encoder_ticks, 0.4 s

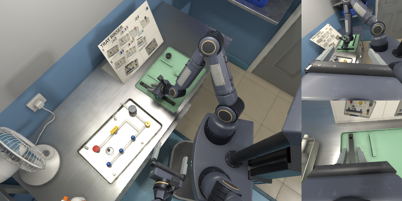R joints 28 35 13 130 29 -47 142, 480 -327 36, 68 -30 -67, -40 -91 0, 31. L joints -16 -4 -18 111 48 85 52, 321 98 376, -9 -94 -34, -92 21 -34, 110. Torso joints 579. Camera 390 261 1217, 6 -39 -92, -98 -20 2
2362,2444,2200,3532,2379,1508,3665,31,1867,2000,1838,3315,2597,3020,2642,110,579

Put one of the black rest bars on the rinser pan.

2373,2475,2198,3524,2350,1492,3676,0,1867,2000,1838,3315,2597,3020,2642,110,579
